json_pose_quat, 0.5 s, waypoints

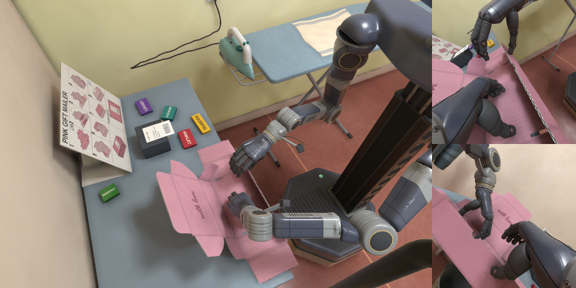R 517 -82 85, 54 7 -84, 78 32 53, 64, tips 16 5 124, 21 84 125, 4 84 125, -12 85 122, -27 87 109. L 559 34 17, -13 -3 -99, -8 100 -2, 78, tips 11 -1 124, 21 -94 126, 3 -93 124, -12 -95 122, -27 -94 107. Base. Camera 773 357 954, -20 -55 -81, -92 38 -3
{"right": {"position": [0.517, -0.082, 0.085], "rotation": [0.211, 0.551, 0.785, 0.190], "gripper": 0.064, "thumb": [0.016, 0.005, 0.124], "index": [0.021, 0.084, 0.125], "middle": [0.004, 0.084, 0.125], "ring": [-0.012, 0.085, 0.122], "little": [-0.027, 0.087, 0.109]}, "left": {"position": [0.559, 0.034, 0.017], "rotation": [0.065, 0.042, -0.997, 0.011], "gripper": 0.078, "thumb": [0.011, -0.001, 0.124], "index": [0.021, -0.094, 0.126], "middle": [0.003, -0.093, 0.124], "ring": [-0.012, -0.095, 0.122], "little": [-0.027, -0.094, 0.107]}, "base": [0.000, 0.000, 0.000]}

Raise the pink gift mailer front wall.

{"right": {"position": [0.539, -0.082, 0.079], "rotation": [0.212, 0.550, 0.785, 0.192], "gripper": 0.042, "thumb": [0.013, 0.018, 0.124]}, "left": {"position": [0.554, 0.036, 0.004], "rotation": [0.077, 0.041, -0.996, 0.005], "gripper": 0.079, "thumb": [0.015, 0.000, 0.124], "middle": [0.004, -0.094, 0.125], "little": [-0.027, -0.095, 0.107]}}
